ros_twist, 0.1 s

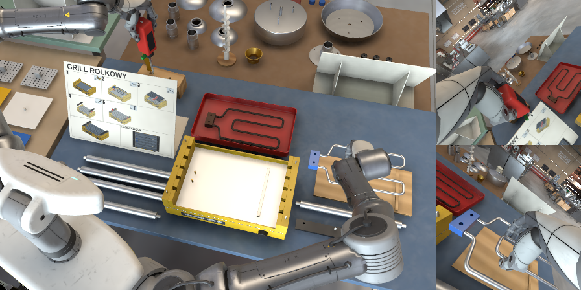R 767 -364 144, 1 4 -100, 94 35 2, 51, tips 13 16 134, 25 84 135, 7 84 135, -11 85 131. L 643 298 479, 0 0 -100, -100 0 0, 36, tips 14 -24 134, 26 -75 135, 7 -76 135, -11 -47 60. Base. Camera 20 -416 1280, 43 33 -84, 56 -83 -4

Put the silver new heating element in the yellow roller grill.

right_twist: {linear: {x: -0.105, y: 0.148, z: 0.086}, angular: {x: 0.03, y: 0.04, z: -0.01}}
right_gripper: {position: 0.037}
right_thumb: {thumb_x: 0.000, thumb_y: -0.010, thumb_z: 0.001}
right_index: {index_x: 0.000, index_y: 0.000, index_z: 0.000}
right_middle: {middle_x: 0.000, middle_y: 0.000, middle_z: 0.000}
right_ring: {ring_x: 0.000, ring_y: 0.000, ring_z: 0.000}
left_twist: {linear: {x: 0.000, y: 0.000, z: 0.000}, angular: {x: 0.00, y: 0.00, z: 0.00}}
left_gripper: {position: 0.021}
left_thumb: {thumb_x: 0.000, thumb_y: -0.010, thumb_z: 0.000}
left_index: {index_x: 0.000, index_y: 0.000, index_z: 0.000}
left_middle: {middle_x: 0.000, middle_y: 0.000, middle_z: 0.000}
left_ring: {ring_x: 0.000, ring_y: 0.000, ring_z: 0.000}
cmd_vel: {linear: {x: 0.000, y: 0.000}, angular: {z: 0.00}}
